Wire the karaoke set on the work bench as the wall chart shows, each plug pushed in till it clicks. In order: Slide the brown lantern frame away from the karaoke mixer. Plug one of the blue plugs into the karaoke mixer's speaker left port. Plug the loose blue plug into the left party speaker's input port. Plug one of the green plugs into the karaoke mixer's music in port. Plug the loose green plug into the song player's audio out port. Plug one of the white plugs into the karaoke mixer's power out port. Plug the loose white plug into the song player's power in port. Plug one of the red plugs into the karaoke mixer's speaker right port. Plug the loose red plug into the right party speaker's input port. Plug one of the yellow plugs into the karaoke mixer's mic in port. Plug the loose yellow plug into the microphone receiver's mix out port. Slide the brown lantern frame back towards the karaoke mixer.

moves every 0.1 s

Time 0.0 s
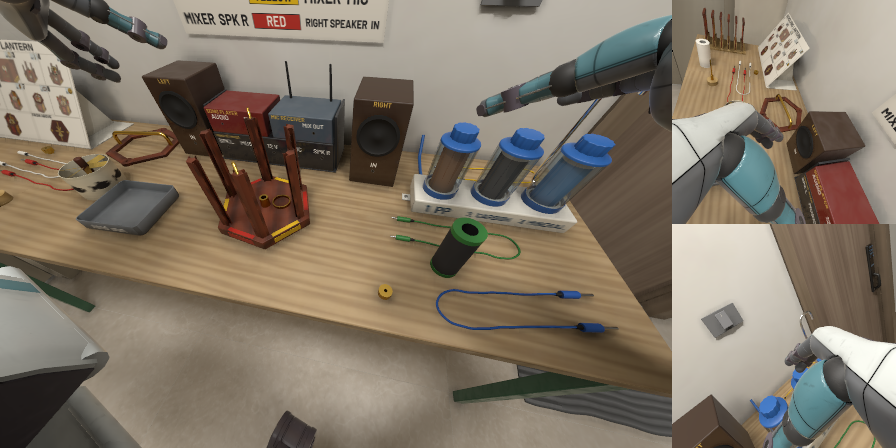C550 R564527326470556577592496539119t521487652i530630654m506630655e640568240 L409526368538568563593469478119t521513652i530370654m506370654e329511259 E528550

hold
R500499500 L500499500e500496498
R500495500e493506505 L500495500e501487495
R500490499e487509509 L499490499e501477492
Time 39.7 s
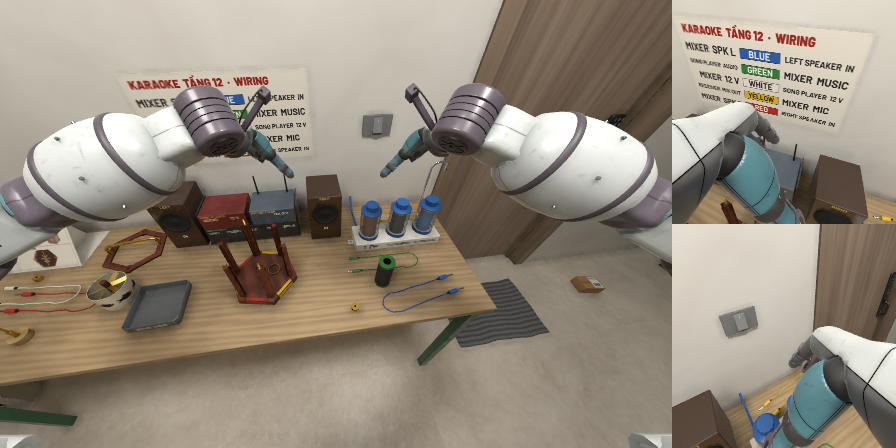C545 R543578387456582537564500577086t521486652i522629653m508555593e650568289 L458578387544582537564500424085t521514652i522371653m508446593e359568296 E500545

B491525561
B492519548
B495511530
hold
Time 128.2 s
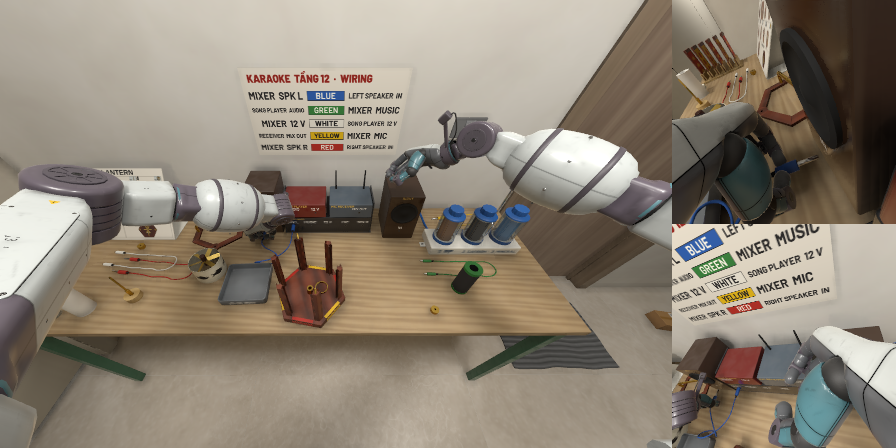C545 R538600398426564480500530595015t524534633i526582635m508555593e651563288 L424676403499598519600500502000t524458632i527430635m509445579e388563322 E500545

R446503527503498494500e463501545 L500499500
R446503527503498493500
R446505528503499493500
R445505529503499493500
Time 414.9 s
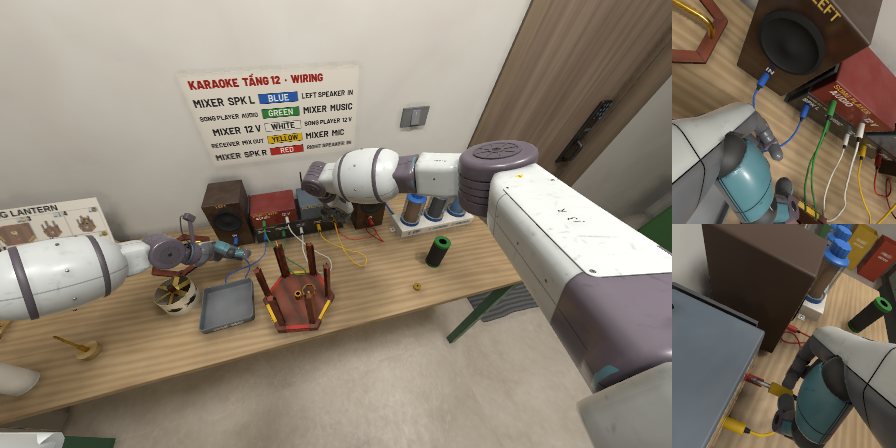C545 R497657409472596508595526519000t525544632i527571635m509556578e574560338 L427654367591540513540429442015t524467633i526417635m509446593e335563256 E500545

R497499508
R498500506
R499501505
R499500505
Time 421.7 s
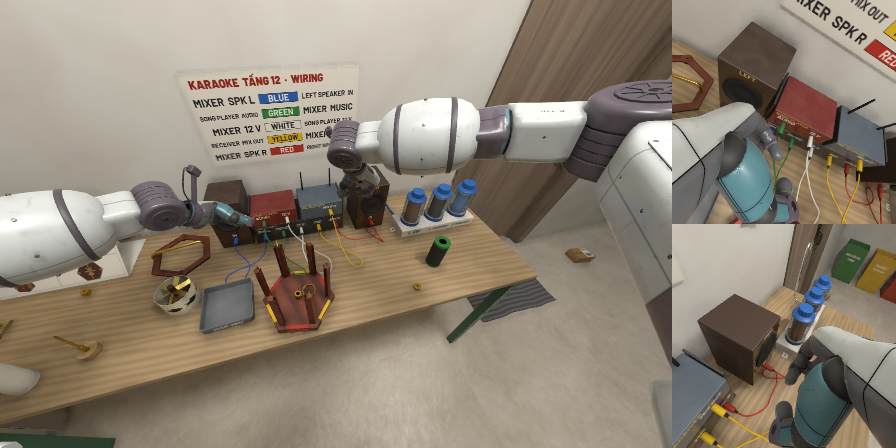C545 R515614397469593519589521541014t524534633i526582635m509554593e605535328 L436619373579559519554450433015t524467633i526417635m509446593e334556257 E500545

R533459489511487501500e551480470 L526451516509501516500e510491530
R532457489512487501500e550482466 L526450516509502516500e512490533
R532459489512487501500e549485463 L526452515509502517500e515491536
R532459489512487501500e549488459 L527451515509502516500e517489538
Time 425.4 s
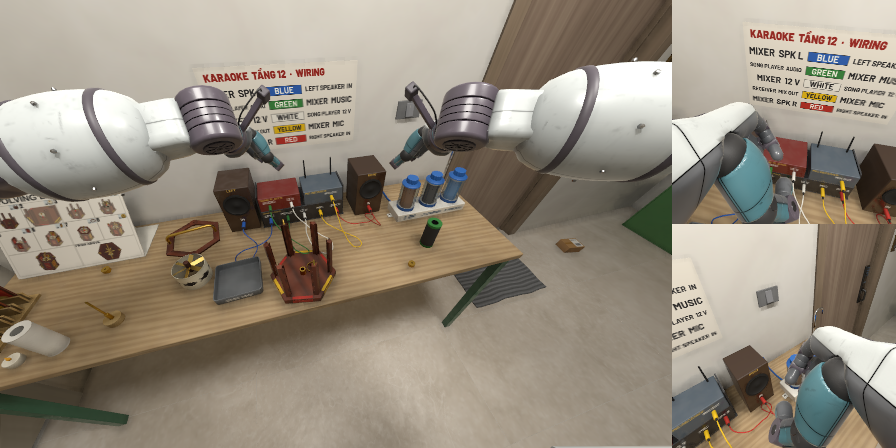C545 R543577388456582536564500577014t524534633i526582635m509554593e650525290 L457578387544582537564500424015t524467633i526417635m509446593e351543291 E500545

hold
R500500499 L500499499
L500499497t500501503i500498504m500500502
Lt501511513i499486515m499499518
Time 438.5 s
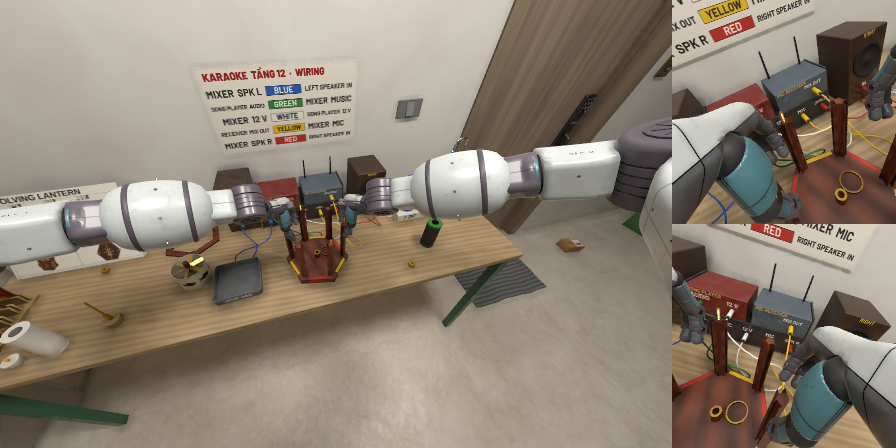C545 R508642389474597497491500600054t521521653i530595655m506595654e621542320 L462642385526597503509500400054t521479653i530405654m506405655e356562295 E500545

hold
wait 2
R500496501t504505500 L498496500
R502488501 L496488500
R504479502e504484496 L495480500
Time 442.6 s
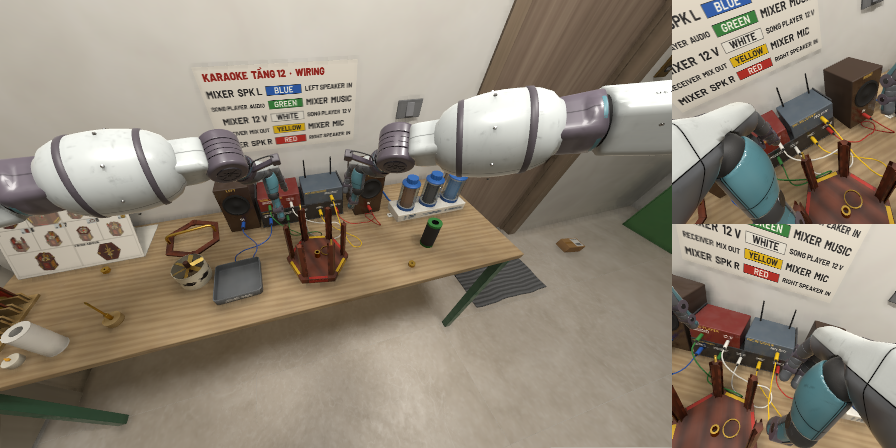C545 R511609389474597497491501600055t521520653i530597655m506592653e626522314 L458609385526597503509500400084t521514652i522374654m509445593e351548291 E500545

Rt500476501i493528499m502465459
Rt500476498i493525496m503473448
Rt500481496m502488466
Rt500489497m501497482
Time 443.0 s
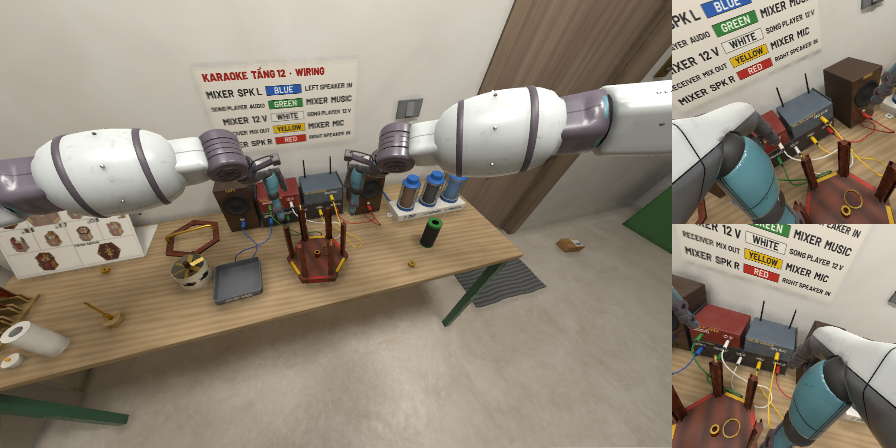C545 R511609389474597497492501600079t521492653i522628653m508555600e626522314 L458609385526597503509500400084t521513652i522374654m509445593e351548291 E500545

Rm500500493
Rm500500496
hold
hold
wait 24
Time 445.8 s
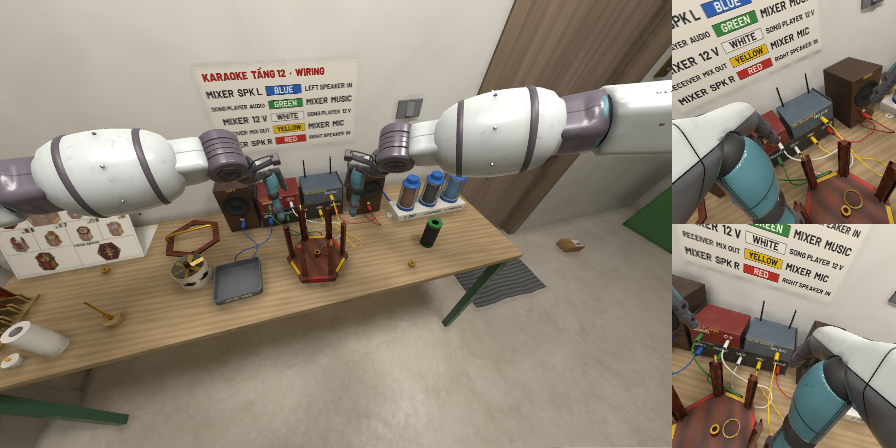C545 R511609389474597497491501600085t521486652i522629653m509554593e626522314 L458609385526597503509500400084t521513652i522373654m509445593e351548291 E500545

hold
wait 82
Lt519492503i502492497m500500506
Lt557455497i506478491m498489536
Lt573418476i510459476m496437561
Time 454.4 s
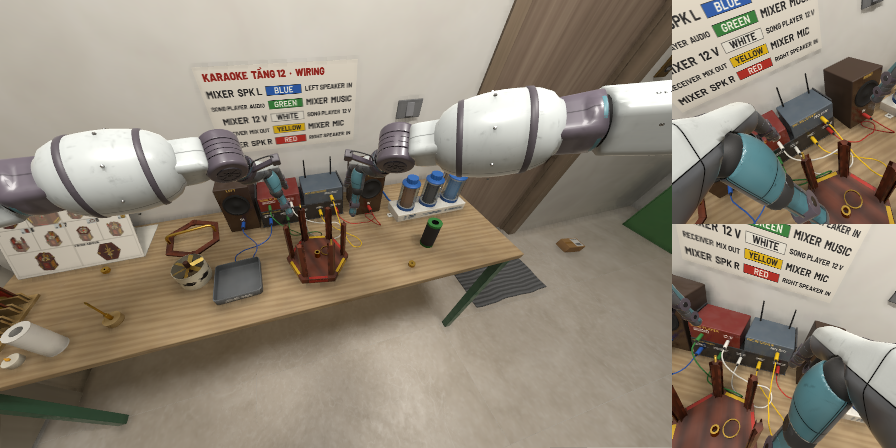C545 R511609389474597497491501600085t521486652i522629653m509554593e626522314 L458609385526597503509500400068t562490654i525360649m507442618e351548291 E500545

Lt549393451i512457469m498383536
Lt499401444i510472476m500385497
Lt478437461
Lt476470481i502496496m501478484
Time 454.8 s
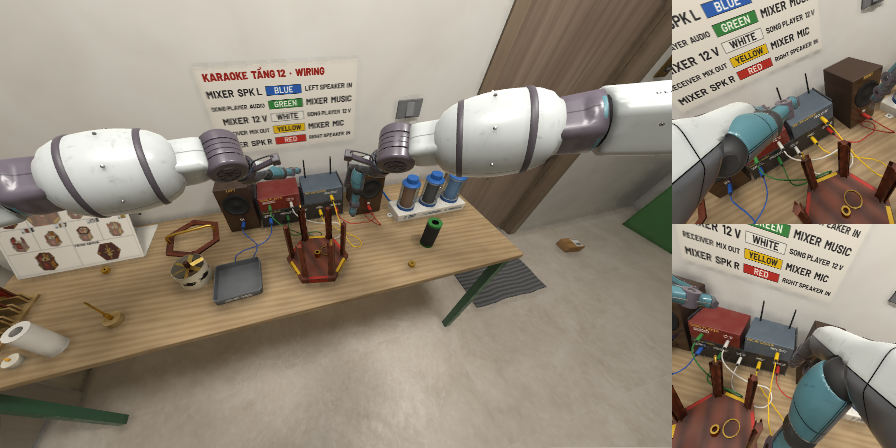C545 R511609389474597497491501600085t521486652i522629653m509554593e626522314 L458609385526597503509500400035t582378594i537327625m506318634e351548291 E500545

Lt490495499i497509509m500499500
Lt495516512i489547529m499545522
Lt488535518i488587533m500605508
Lt473550511i494595517m502615463
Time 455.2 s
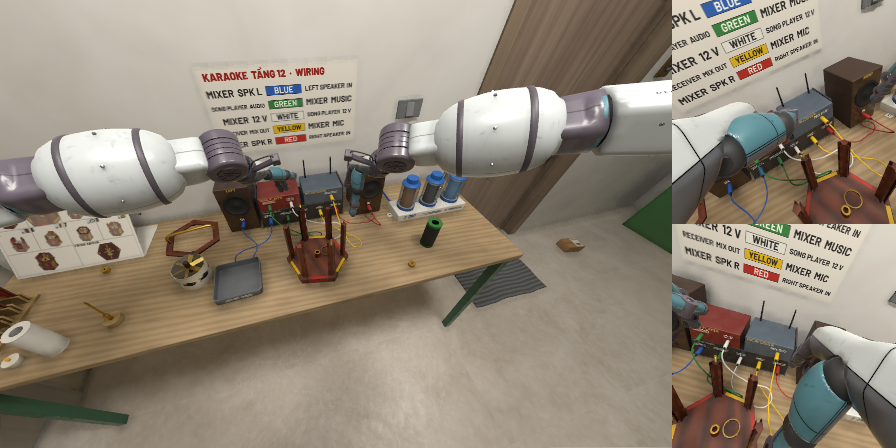C545 R511609389474597497491501600085t521486652i522629653m509554593e626522314 L458609385526597502509500400000t567398608i524390658m506397652e351548291 E500545

Lt461552496i500563502m503576442
Lt471536492i501528496
Lt483518494i500508498m501505486
Lt492504494i501505499m500501493
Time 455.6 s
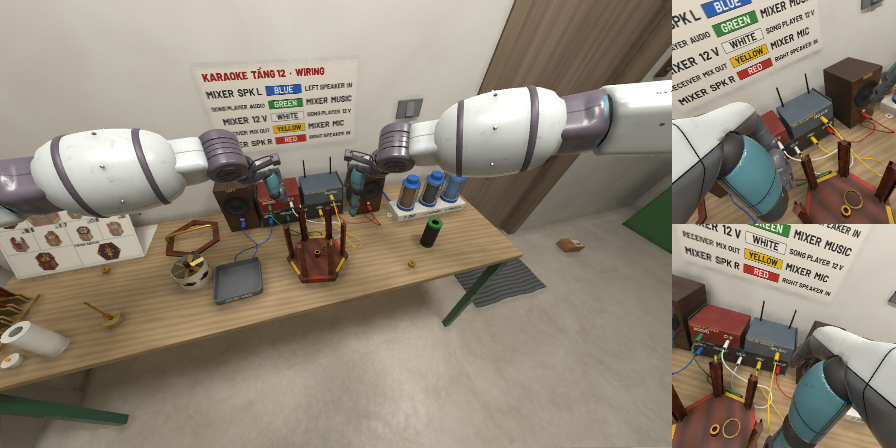C545 R511609389474597497491501600085t521486652i522629653m509554593e626522314 L458609385526597503509500400000t533444605i525434655m508446597e351548291 E500545

Lt497502497
Lt498502498
Rt500502501i500497501 Lt498501498
R500492500t500510502i500490502 L498502493500499499500t498500498i500502499
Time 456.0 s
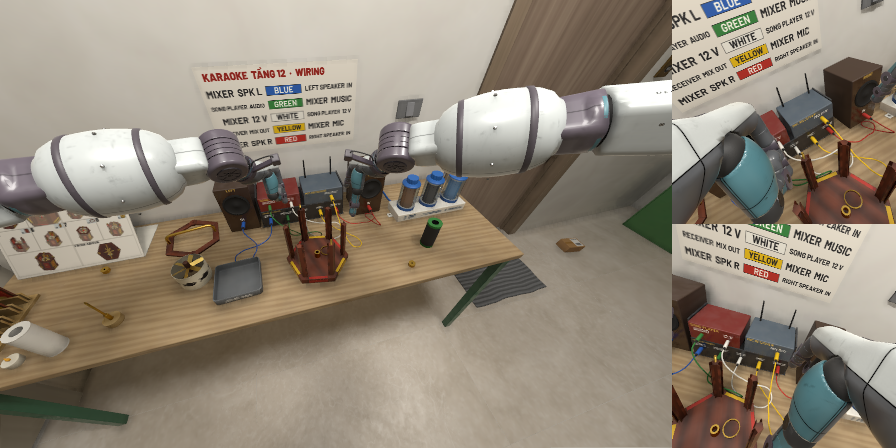C545 R511609389474597497491501600084t521487652i522628653m509554593e626522314 L458609385526597503509500400000t531445602i526438654m508446593e351548291 E500545

R500480500t500513502i500487502 L496504482501497497500t499500497i500502499
R504466499501503501500t500514501i500487501e506483491 L492507467501493495500t499500498e483504476
R511457497501507503500t500510500i500489500e512481485 L489509454502490494500e479506467
R519459496502512505500t500509500i500490500e518487480 L488512445502489493500e477508461
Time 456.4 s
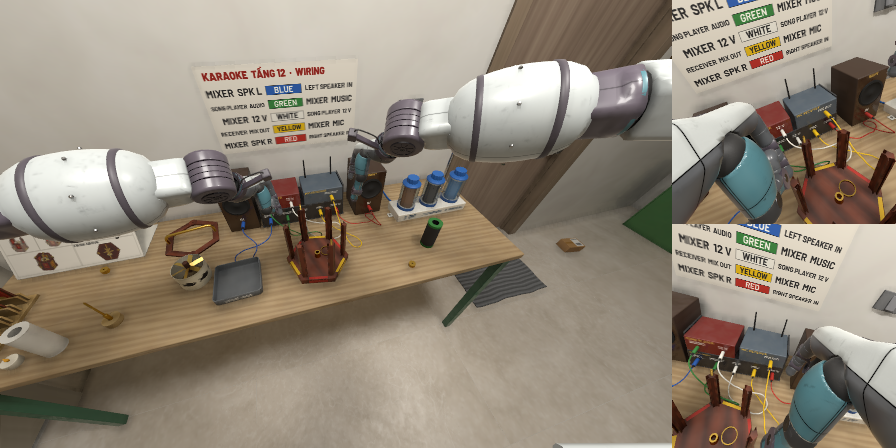C545 R514595389471596500498499600058t521504654i522610655m509554593e629517310 L456612371532594508520501402000t530445600i526440653m508446593e346550282 E500545

R525470496502516507500t500509499i500489495e522496479 L489514443502489492500e478510458
R528483497502518508500t501509497i501489490e522504481 L491521447501489492500e481512460
R528488498502518508500t501509491i502490485e521506481 L492530453501489491500e485515464
R527487498503518507500t502510485i503492485 L495540465501491492500e491517474
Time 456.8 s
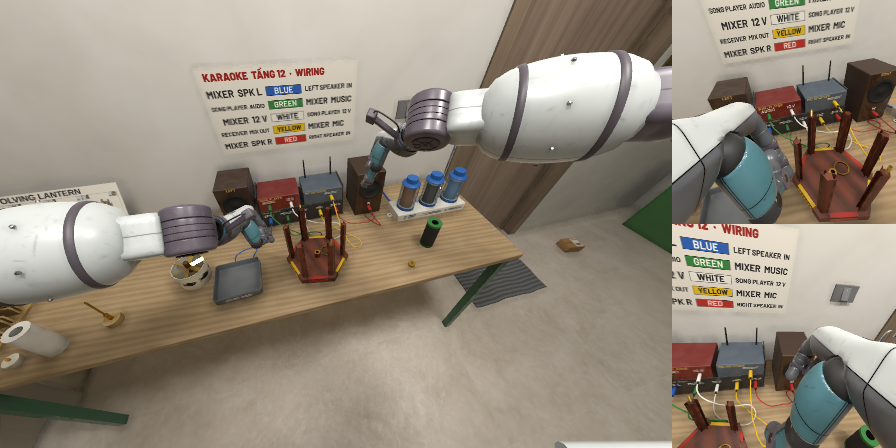C545 R524587388462592512522497597038t523516648i523595642m509554593e638517302 L452621351542590516534501406000t530445600i526440653m508446593e337555267 E500545

R526488497503518507500t502509483i502492491 L498550478502493493500e497521486
R526487497502518508500t501508488i501491496 L502556491502496494500e503525498
R527488497502518508500t500508494i501491499 L505558500502497495500e506527506
R527488498502518507500t500509499i501494500 L505559505502498495500e509529509
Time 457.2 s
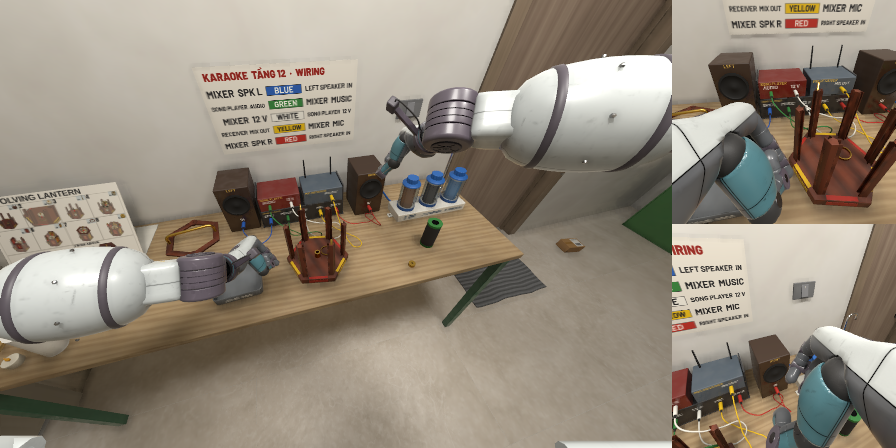C545 R535582387456586525546498589022t524527633i525584635m509554593e645519294 L453643348547586520540500408000t530445600i526440653m508446593e338564264 E500545

R526488497503518507500t500499501i500499499 L506558507502498495500e511530509
R522489498502515506500t501503499i501495498m500500497 L505556506502498496500e512530509
R515491497502512504500t500496499i500499500m500500501 L506552507502498497500e514530510
R509496499501507502500t500501499i500500501m500500501 L507548508501499498500e514529512
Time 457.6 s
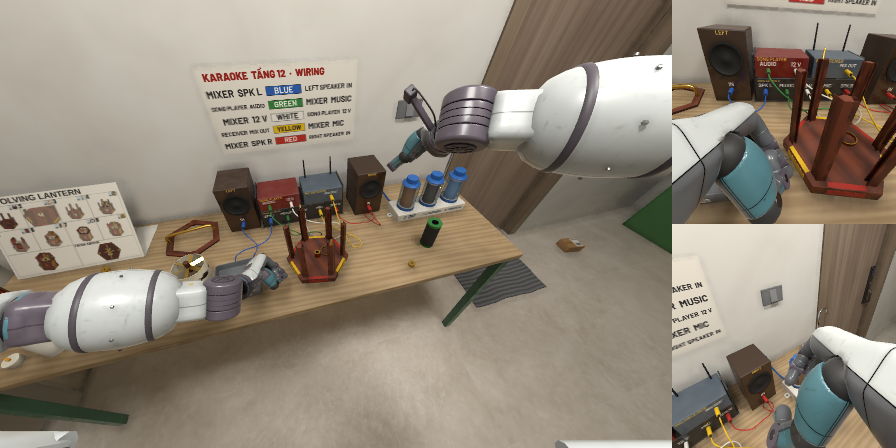C545 R542578387456582536563500578019t524528633i526581635m509554592e649520290 L456665351551583523542499409000t530445600i526440653m508446593e343576268 E500545

R504499500500503501500t500504500 L508542510e515526512
Rt500504500 L509536511e515522513
Rt500503500 L510529512501499500500e515520513
Rt500504499i501495498m500500498 L510522511e513516512
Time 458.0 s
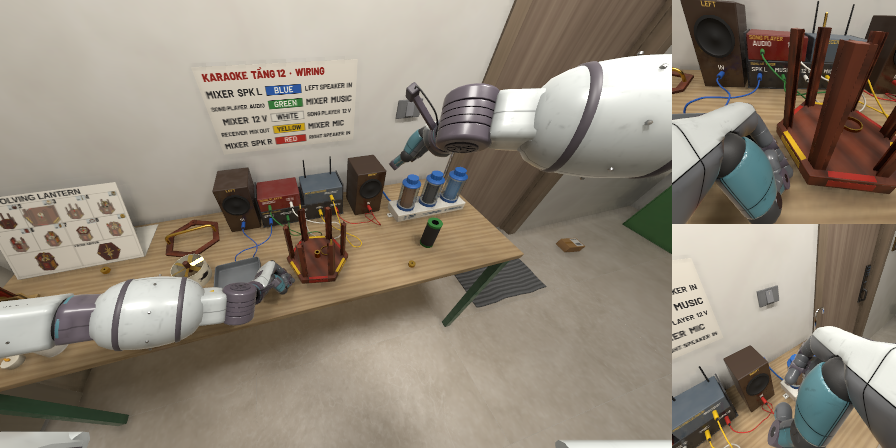C545 R543578387456582537564500577016t524532633i526582635m509554593e649520289 L460679355552582524542499409000t530445600i526440653m508446593e349585273 E500545

Rt500502500i500501500m499500500 L509512510e510511511
Ri500501500m500500501 L508502511
Rm500500501 L508501509500500500500
L508500509i499496502
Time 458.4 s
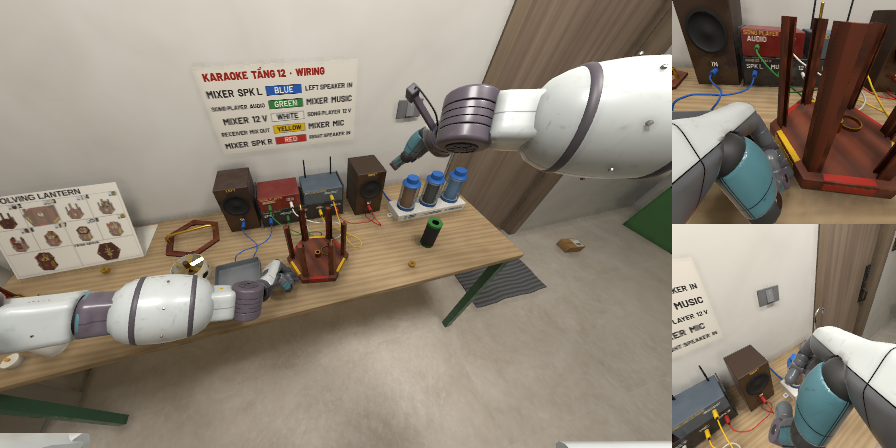C545 R543577387456582537564500577014t524534633i526582635m508554593e650521289 L463681358552582524542499409000t530445600i526443652m508446593e352588277 E500545

L510499511i499496502
L511499512i499496502
R501501501 L512499513i500497501
L511500512i500498501
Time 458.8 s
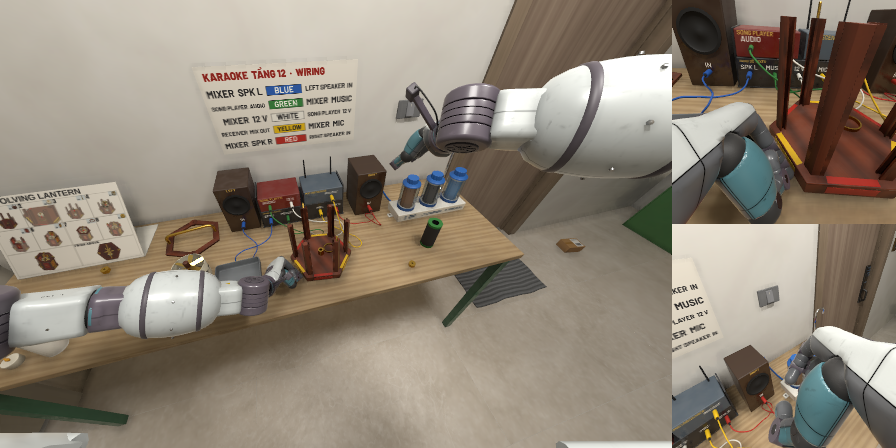C545 R543577387456582537564500577014t524534633i526582635m508554593e650520289 L466681362552582524542500409000t530445600i526443652m508446593e355590280 E500545

L510500511
L508499509i499495502
Li499494502
Li499494502
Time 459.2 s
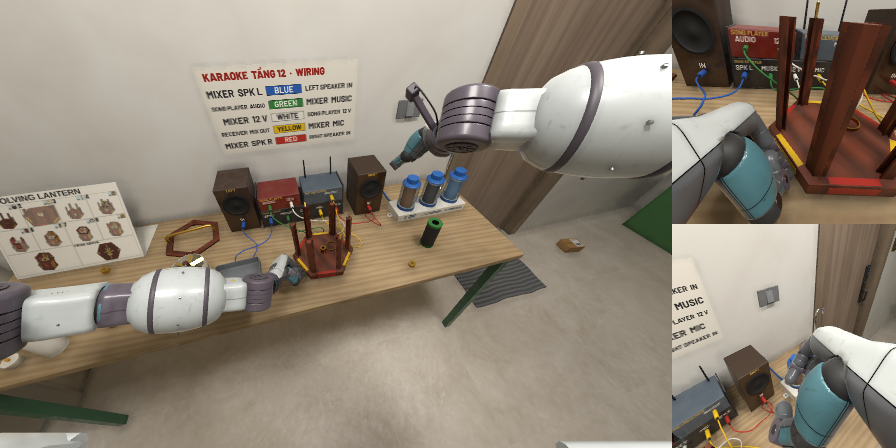C545 R543577387456582537564500577014t524534633i526582635m508554593e650520289 L468681364552582524542500409000t530446600i526442653m508446593e357591282 E500545

Li499495502
Li499495501
hold
Li500498501
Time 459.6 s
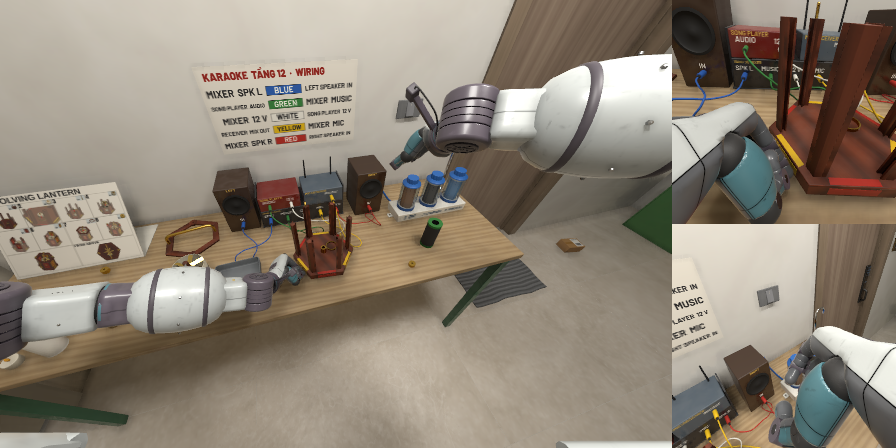C545 R543577387456582537564500577014t524534633i526582635m508554593e650520289 L468681364552582524542500409000t530445600i526440653m508446593e357591282 E500545

Li499497501
R501501501
Li499495501
hold
Li499494501
hold
L500497501
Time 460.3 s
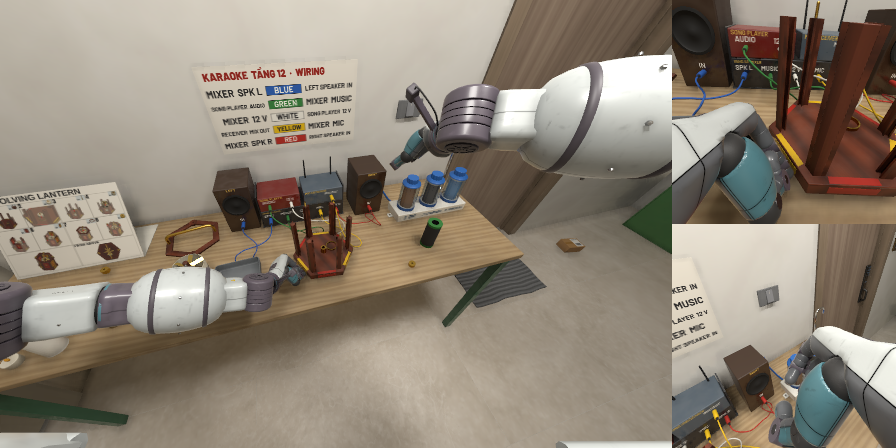C545 R543577387456582537564500577014t524534633i526582635m508554593e650521289 L468681364552582524542500409000t530446600i526441653m508446593e357591282 E500545

L495490496i499493502e494491497
L490480490e487484492
L486469485i500498501e481478486
L485462482499500501500i500501500e479475484
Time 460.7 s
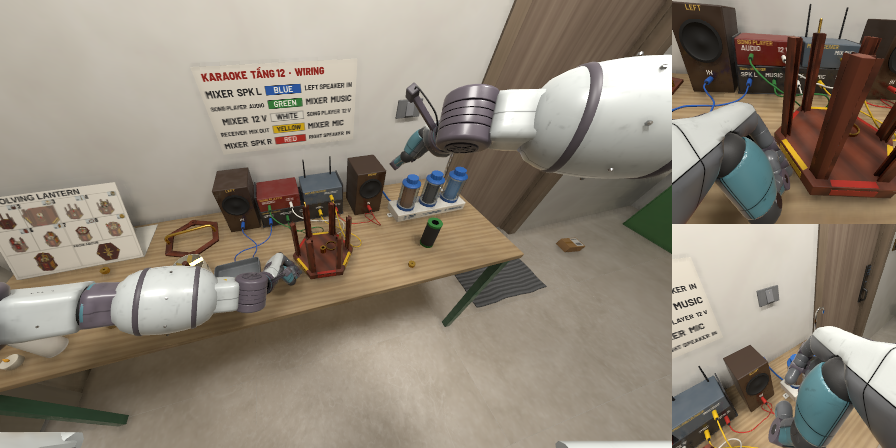C545 R543578387456582536564500577014t524534633i526582635m508554593e649521289 L464674360552582524542500409000t530446600i526438654m508446593e352586278 E500545

L487452485499500502500i500503499e480470486
L489447487498501504500e483468490
L492444490498501504500e485467492
L493443491497500504500e487468493
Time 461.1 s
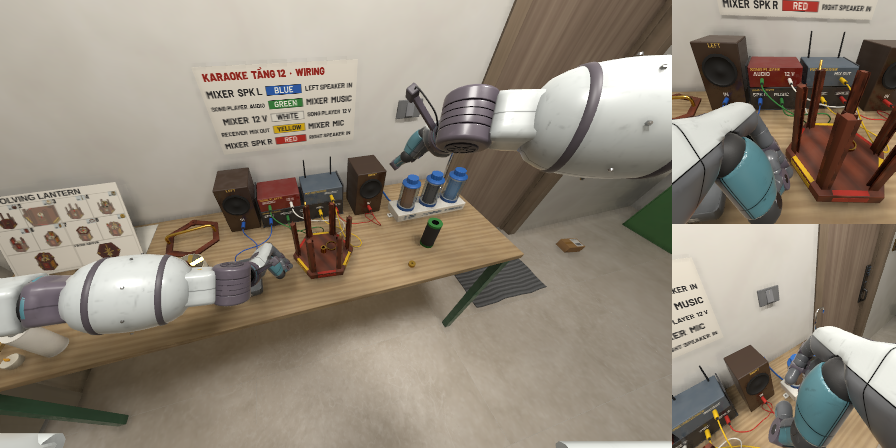C545 R543578387456582537564500577014t524534633i526582635m508554593e649521289 L460654355549584523542500409000t530446600i526440654m508446593e345573274 E500545

L493442492497500504500e489469492
L492442491497501505500e490470492
L493442491498501505500e491471493
L493442492498500504500e492473493
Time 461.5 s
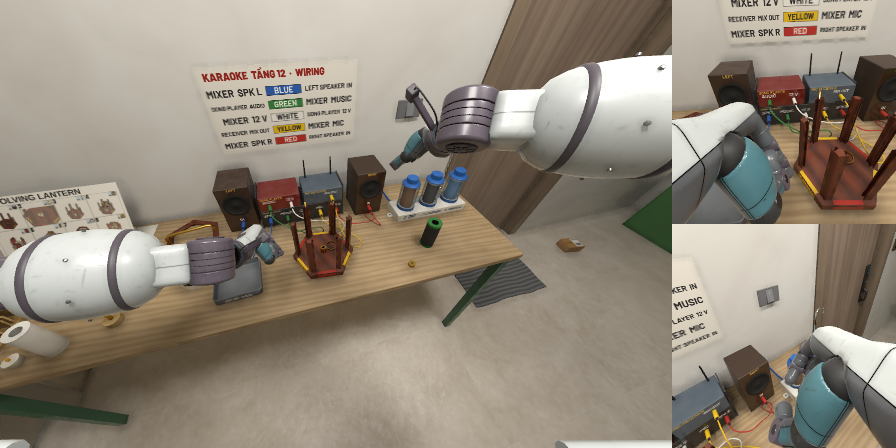C545 R543578387456582536564500577014t524534633i526582635m508554593e649521289 L456631351544588521542500409000t530446600i526440654m508446593e341562271 E500545

L496441496e494474495
L497442501e497475497
L500445512500498500500
L501449525501495499500
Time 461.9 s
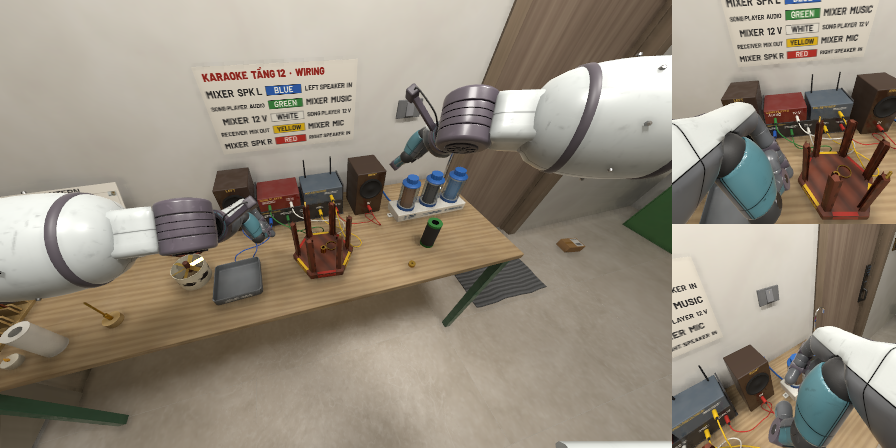C545 R543577387456582537564500577014t524534633i526582635m508554593e649521289 L455608351542588521544501410000t530446600i526440654m508446593e339552269 E500545

L503458536501493497500
L504463544502492496500e513489527
L504465547503491496500e515489529
L504466546503491496500e516490528
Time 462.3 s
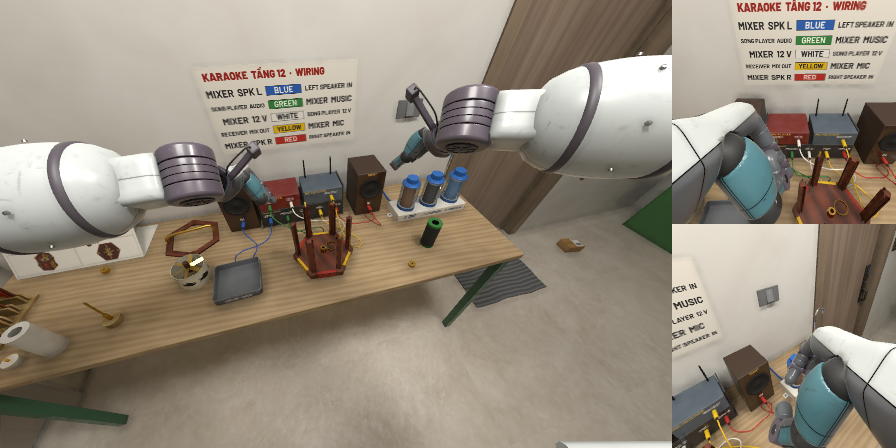C545 R543578387456582537564500577014t524534633i526582635m508554593e649521289 L456592367543586527553500415000t530446600i526440654m508446593e343548279 E500545

L503466543503491496500e518491527
L503468540503491497500
L502476532502492497500
L502483523502495498500
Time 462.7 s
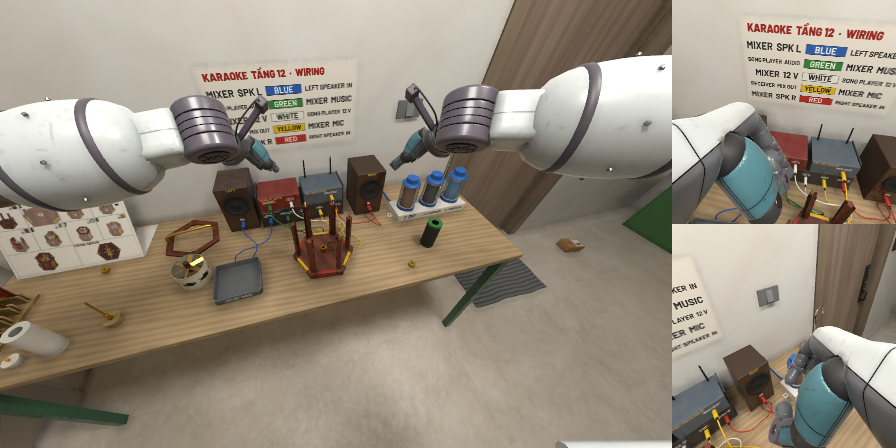C545 R543578387456582537564500577014t524534633i526582635m508554593e649521289 L457580384544583535563500422000t530446600i526440654m508446593e350545289 E500545

L501491512
L500497504501499500500
hold
hold
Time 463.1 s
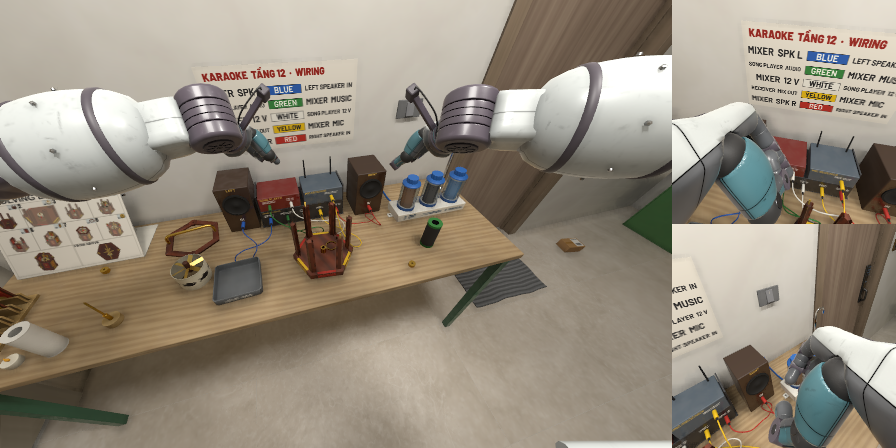C545 R543578387456582537564500577014t524534633i526582635m508554593e649521289 L458577387544582537564500423000t530446600i526440654m508446593e351544291 E500545

hold
Lt500499503i499495501
Lt498503524i497477505
Lt495525548i496454504
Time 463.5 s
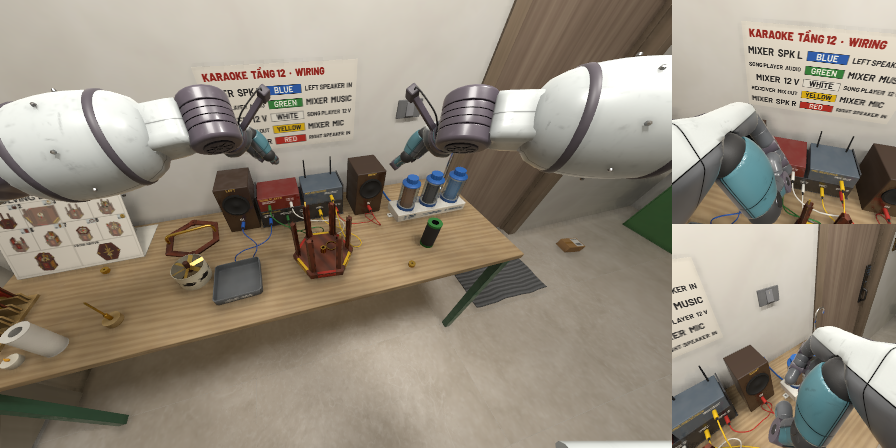C545 R543578387456582537564500577014t524534633i526582635m508554593e649521289 L458577387544582537564500423000t529446614i524428657m508446593e351544291 E500545

Lt492553549i496443500
Lt494563527i499458497
Lt498540506i500475495
Lt500519497i500485496
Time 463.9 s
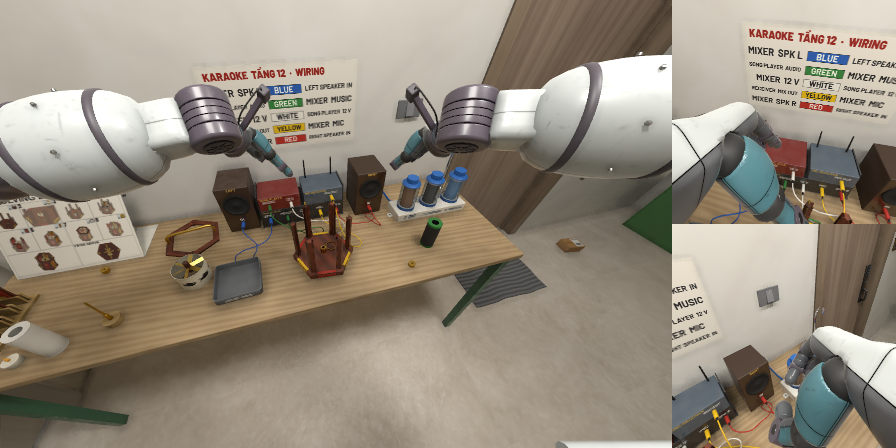C545 R543577387456582537564500577014t524534633i526582635m508554593e649521289 L458577387544582537564500423075t522507653i522379655m508446593e351545291 E500545

Lt500508498i500491497
hold
hold
hold
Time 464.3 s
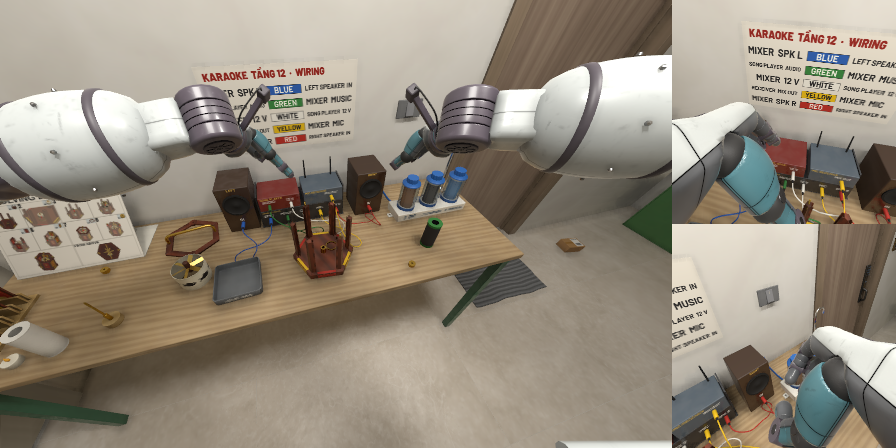C545 R543578387456582537564500577014t524534633i526582635m508554593e649521289 L458577387544582537564500423083t522514652i522375654m508446593e351545291 E500545

hold
hold
hold
hold
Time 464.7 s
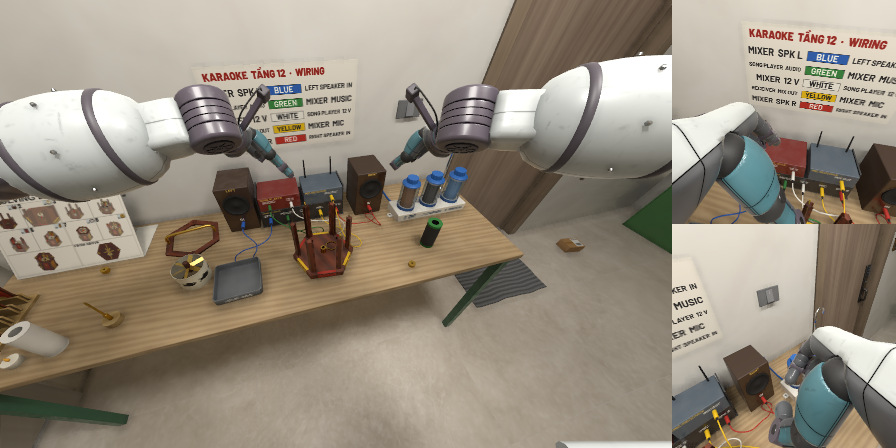C545 R543578387456582537564500577014t524534633i526582635m508554593e649521289 L458577387544582537564500423083t522514652i522375654m508446593e351545291 E500545

hold
hold
hold
hold
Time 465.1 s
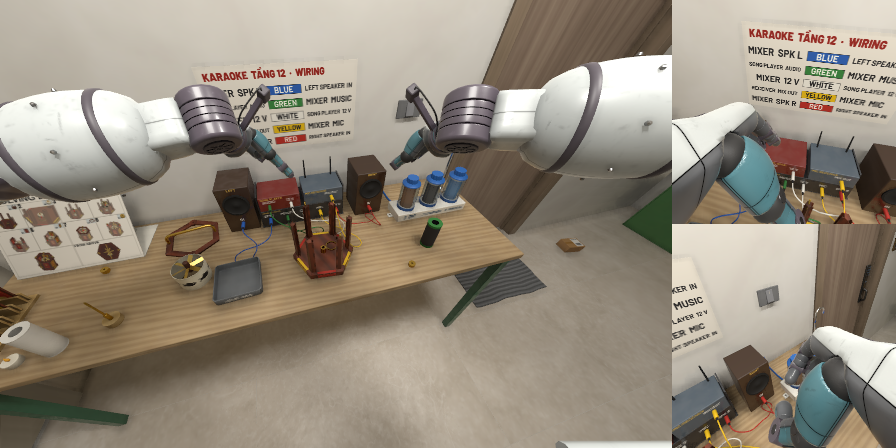C545 R543578387456582537564500577014t524534633i526582635m508554593e649521289 L458577387544582537564500423083t522514652i522375654m508446593e351545291 E500545

done
